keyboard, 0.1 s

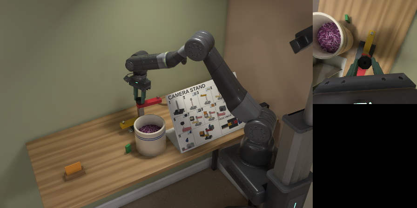R -139 1006 1403, -10 99 -12, -77 0 64, 38. Base. Camera 1191, -3 60 80, 100 5 0

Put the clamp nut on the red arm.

> f3 x38
